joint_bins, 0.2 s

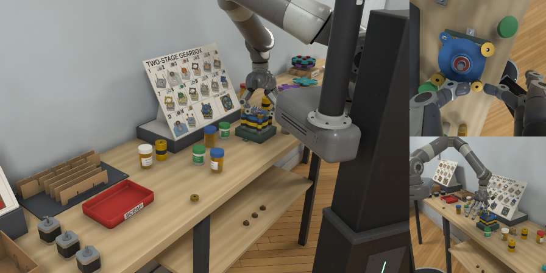R joints -55 62 -62 119 51 62 73, 498 20 107, -7 -7 -99, -72 -69 10, 25, tips 0 -27 158, 30 107 171, 0 21 160, -30 106 171. Torso joints 895. Base. Camera -662 644 647, 85 -29 -44, -32 -95 1

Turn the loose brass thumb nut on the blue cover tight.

131 114 138 133 127 103 64 42 128 129 128 128 135 123 128 129 128 128 136 122 127 128 128 128
